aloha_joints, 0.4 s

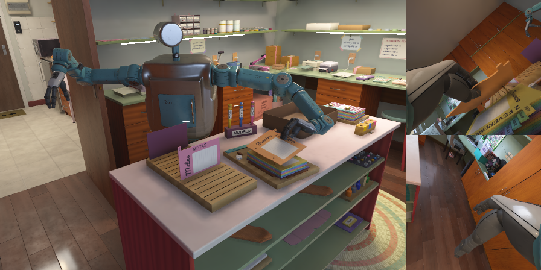R joints -38 83 81 113 87 -84 16, 432 -477 1049, 0 0 -100, 100 0 0, 96, tips 15 -12 123, 21 106 124, 4 106 125. L joints 86 82 -116 51 34 91 57, 460 533 928, 56 -64 -52, -34 39 -85, 0, tips 15 -39 124, 21 -52 125, 4 -52 125. Torso joints 215. Base. Camera 1562 395 1385, -91 -17 -38, -17 99 -3
[1.498, 1.432, -2.027, 0.884, 0.592, 1.596, 0.994, 0.00, 0.015, -0.039, 0.124, 0.021, -0.052, 0.125, 0.004, -0.052, 0.125, -0.664, 1.446, 1.411, 1.981, 1.520, -1.470, 0.287, 1.00, 0.015, -0.012, 0.123, 0.021, 0.106, 0.124, 0.004, 0.106, 0.125, 0.215, 0.000, 0.000, 0.000]

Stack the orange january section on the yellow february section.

[1.483, 1.422, -2.033, 0.856, 0.586, 1.605, 0.993, 0.00, 0.014, -0.049, 0.120, 0.021, -0.048, 0.123, 0.004, -0.048, 0.124, -0.664, 1.447, 1.411, 1.981, 1.520, -1.470, 0.287, 1.00, 0.015, -0.012, 0.123, 0.021, 0.106, 0.124, 0.004, 0.106, 0.125, 0.215, 0.000, 0.000, 0.000]
